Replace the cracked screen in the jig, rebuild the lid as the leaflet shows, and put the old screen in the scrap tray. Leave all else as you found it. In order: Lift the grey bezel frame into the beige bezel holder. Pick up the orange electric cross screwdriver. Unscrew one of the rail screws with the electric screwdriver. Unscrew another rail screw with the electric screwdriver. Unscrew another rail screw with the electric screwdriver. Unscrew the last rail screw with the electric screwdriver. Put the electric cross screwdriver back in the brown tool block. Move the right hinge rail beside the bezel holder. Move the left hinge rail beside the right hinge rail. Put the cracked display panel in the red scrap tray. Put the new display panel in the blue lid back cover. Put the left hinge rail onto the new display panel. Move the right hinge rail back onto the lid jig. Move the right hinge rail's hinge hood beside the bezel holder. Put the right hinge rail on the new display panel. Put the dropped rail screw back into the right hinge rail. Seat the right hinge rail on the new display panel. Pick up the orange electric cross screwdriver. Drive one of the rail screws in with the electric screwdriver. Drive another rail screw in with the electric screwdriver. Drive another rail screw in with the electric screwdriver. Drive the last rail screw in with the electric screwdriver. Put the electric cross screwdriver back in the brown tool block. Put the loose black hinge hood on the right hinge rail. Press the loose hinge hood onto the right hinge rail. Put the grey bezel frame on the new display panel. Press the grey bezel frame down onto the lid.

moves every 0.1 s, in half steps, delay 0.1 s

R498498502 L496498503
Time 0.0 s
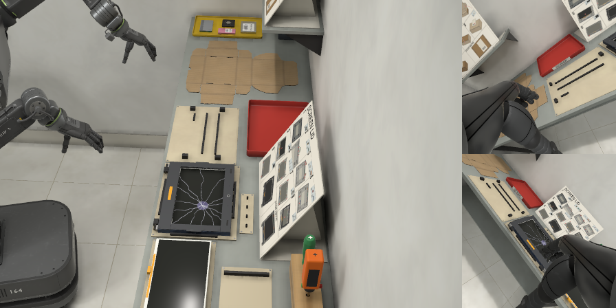C539 R399778591500600500598500522081t513490603i518589604m503590605r489590602l476588586e316767556 L425774707500600500403500478080t513510603i518411604m503410605r489410602l476412586e354721761

R498494502 L498494500
R496484501e500484500 L498484500e502486498
R496468501e500468500 L498468500e502470498
R496450501e502454500 L496450503e500454500
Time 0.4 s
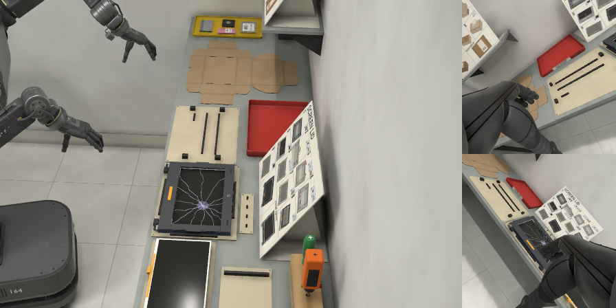C539 R399777591500600500598500522081t513490603i518589604m503590605r489590602l476588586e316767556 L426773707500600500403500478080t513510603i518411604m503410605r489410602l476412586e354720761

R496436503e506446499 L496438503e500448500
R498434502e506444499 L496436503e500446498
R498440502e504444499 L498440502e500448498
R498448500e502450500 L498448502e502450498
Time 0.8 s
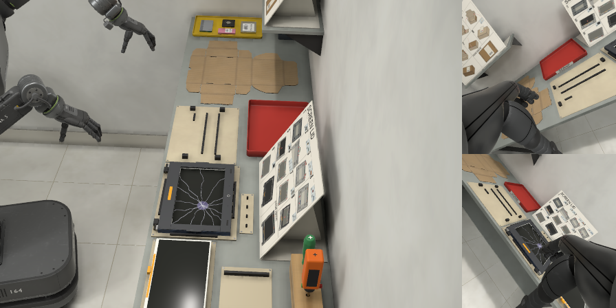C539 R398767591500600500598500522081t513490603i518589604m503590605r489590602l476588586e316759556 L425763707500600500403500478080t513510603i518411604m503410605r489410602l476412586e354712761

R498448500e500448500 L498448500e502450498
R496448501e500450500 L496450501e502450500
R496446503e500448500 L496448503e502448500
R496444503e502446500 L496446503e502446500
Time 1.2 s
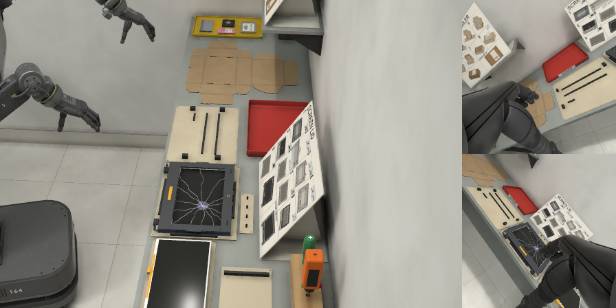C539 R398757591500600500597500522081t513490603i518589604m503590605r489590602l476588586e316748556 L425753707500600500403500478080t513510603i518411604m503410605r489410602l476412586e354701761

R498444502e502444500 L496444503e502446498
R498450502e498446500 L496450503e502450498
R498464500e496454501 L496464501e504458499
Le504476499
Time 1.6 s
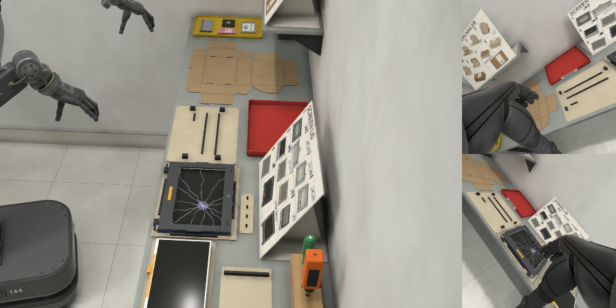C539 R399749591500600500598500522081t513490603i518589604m503590605r489590602l476588586e316739556 L425745707500600500403500478080t513510603i518411604m503410605r489410602l476412586e354692761

hold
R496498503 L498498502
hold
hold
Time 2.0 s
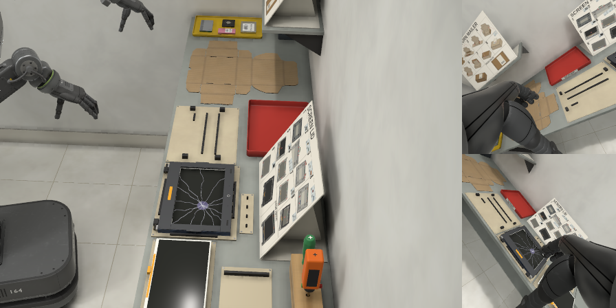C539 R399748591500600500598500522081t513490603i518589604m503590605r489590602l476588586e316737556 L425744707500600500403500478080t513510603i518411604m503410605r489410602l476412586e355691761

hold
B501500500
B506497497
B513493493
B522489490
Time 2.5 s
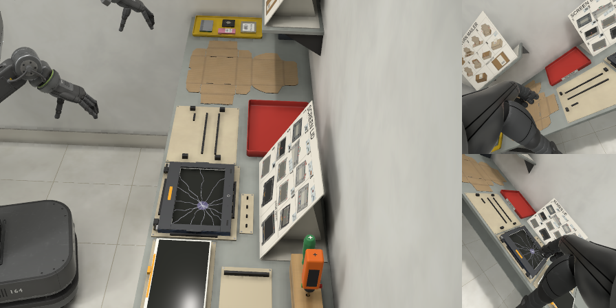C539 R399748591500600500598500522081t513490603i518589604m503590605r489590602l476588586e316737556 L426744707500600500402500478080t513510603i518411604m503410605r489410602l476412586e356691761

B531485486
B538481482
B544478479
B550475477
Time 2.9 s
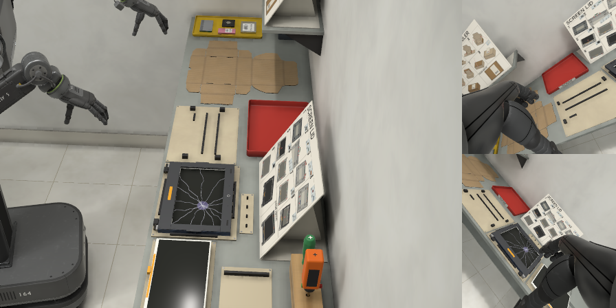C539 R408748583500600500598500518081t513490603i518589604m503590605r489590602l476588586e325737552 L440744697500600500402500482080t513510603i518411604m503410605r489410602l476412586e372691754

B554473475
B557471473
B558470472
B559470472
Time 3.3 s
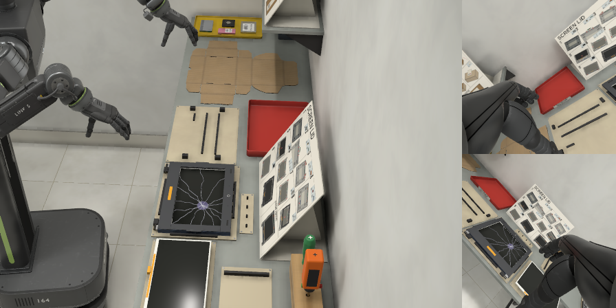C539 R426748568500600500599500511081t513490603i518589604m503590605r489590602l476588586e339737543 L466744680500600500401500489080t513510603i518411604m503410605r489410602l476412586e402691741

B558471473
B556472474
B552474475
B547476478
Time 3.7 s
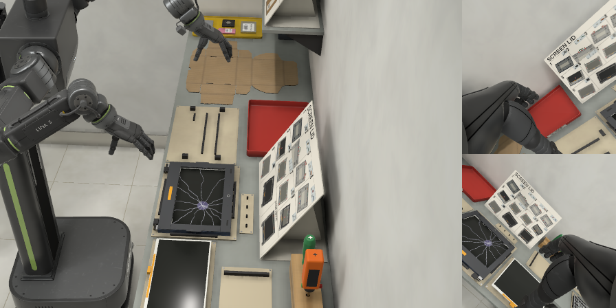C539 R443748550500600500600500503081t513490603i518589604m503590605r489590602l476588586e355737532 L492744658500600500400500497080t513510603i518411604m503410605r489410602l476412586e433690725

B541479481
B535483484
B528487487
B519491491
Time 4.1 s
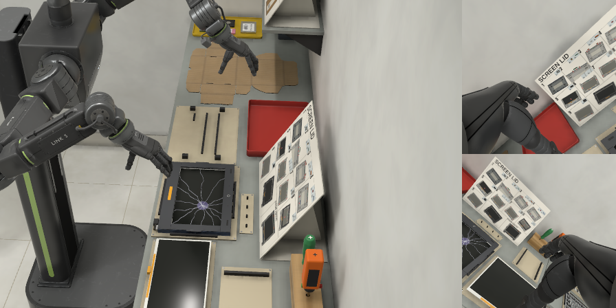C539 R455748536500600500600500497081t513490603i518589604m503590605r489590602l476588586e365737524 L510744641500600500400500503080t513510603i518411604m503410605r489410602l476412586e455690712

B510495495
hold
hold
hold
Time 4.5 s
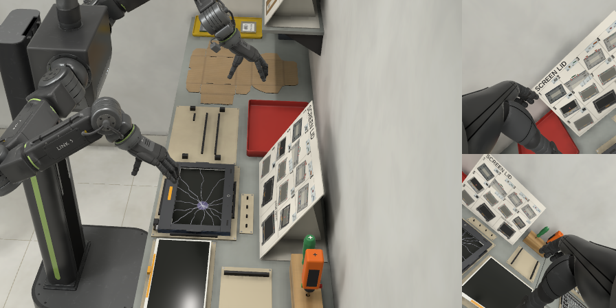C539 R458748532500600500600500495081t513490603i518589604m503590605r489590602l476588586e368738521 L515744636500600500400500505080t513510603i518411604m503410605r489410602l476412586e461690708

hold
hold
hold
hold
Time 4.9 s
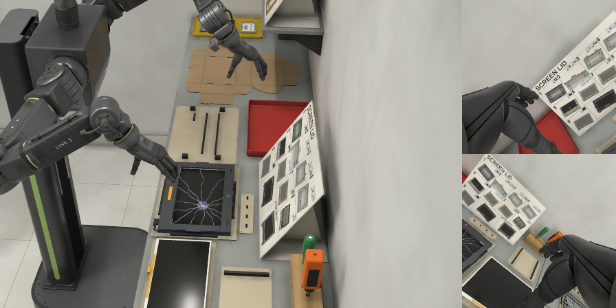C539 R458748532500600500600500495081t513490603i518589604m503590605r489590602l476588586e368737521 L515744636500600500400500505080t513510603i518411604m503410605r489410602l476412586e461691707

hold
hold
Li499500500m500506500r500501500
Li498500500m500528495r500517501l501507503
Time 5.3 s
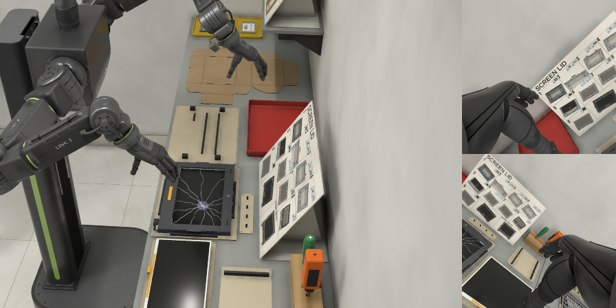C539 R457748532500600500600500495081t513490603i518589604m503590605r489590602l476588586e368737521 L515744636500600500400500505080t513510603i518411604m503410605r489410602l476412586e461690707

Li496500500m501547477r501544489l503531505
Li496500500m502544463r502553464l506551489
Lm502525466r502538456l505546465
Lr501514468l504524460
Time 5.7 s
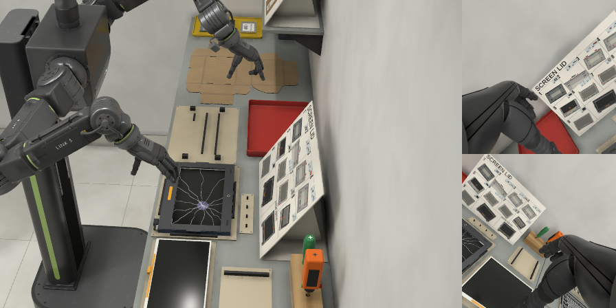C539 R458748532500600500600500495081t513490603i518589604m503590605r489590602l476588586e368737521 L515744636500600500400500505064t513510603i514411604m504456585r490453591l477443590e461691707

Lm500502493l501504475
Lm500500495l500499491
Lr500499496
Ri499500500m500494500r500499500 Lr500500498
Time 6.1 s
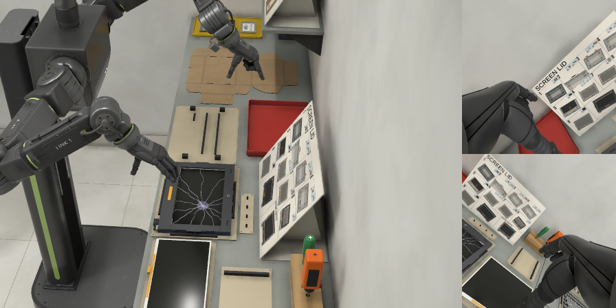C539 R458748532500600500600500495081t513490603i518589604m503590605r489590602l476588586e368737521 L515744636500600500400500505060t513511603i513412604m505464565r491467559l482467552e461690707

Ri497500500m500472495r500483501l501493503 Lr500500498l500500499
Ri496500500m501453477r501456489l503469505 Lr500500499
Ri496500500m502456463r502447464l506449489
Rm502475466r502463455l505454465
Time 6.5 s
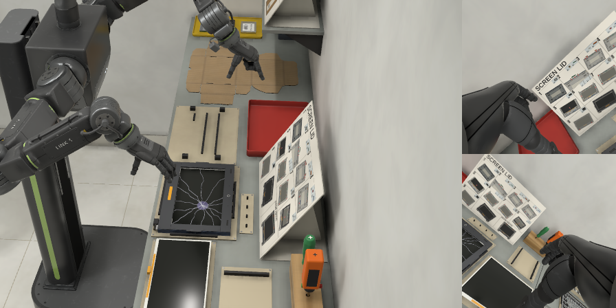C539 R457748532500600500600500495068t513490603i514589604m503551593r490558599l478568591e368737521 L515744636500600500400500505060t513511603i513412604m505463562r491467557l482467550e461690707

Rr501486467l505476460
Rm500498493r501499485l501496475 Lr500500499
Rm500500495l500500493
Rr500501497l500500498 L498500502
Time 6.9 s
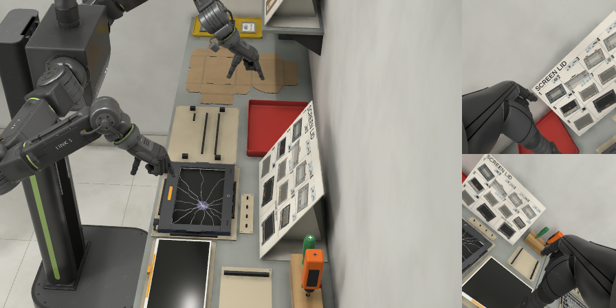C539 R458748532500600500600500495060t513489603i513588604m505537566r492533558l482532553e368737521 L515744636500600500400500505060t513511603i513412604m505463562r491467556l482467550e461690707

L496508503500504502500
Rr500500499 L490528500503516507500
Rl500500499 L482560499509536515500
L471594499512556520500e530568521
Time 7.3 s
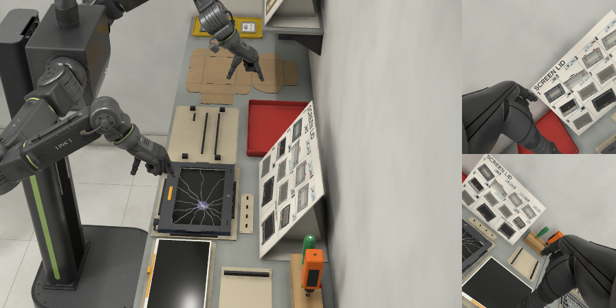C539 R457748532500600500600500495060t513489603i513588604m505537562r492534555l482532551e368737521 L514746636498600501400498508060t513511603i513412604m505463562r491467556l482467550e462691708

L459624500513576524500e537594532
L447644500509592527500e538620538
L433654500502604524500e531636545
L423658502495610519500e520650551
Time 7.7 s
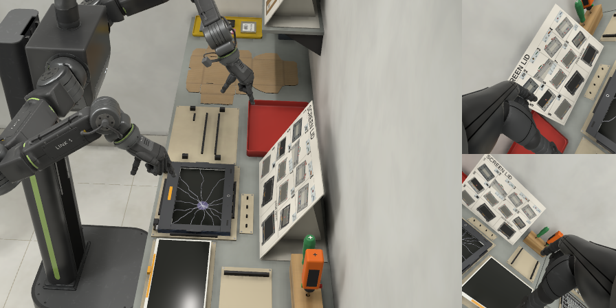C539 R458748532500600500600500495060t513489603i513588604m505537562r492534555l482532550e368737521 L508765635488599511412484545060t513511603i513412604m505463562r491467556l482467550e467705712

L415654504486610511500e508650551
L414644506480604504500e493644550
L416630508475592497500e481636548
R498498502 L422610507472580491500e472622546
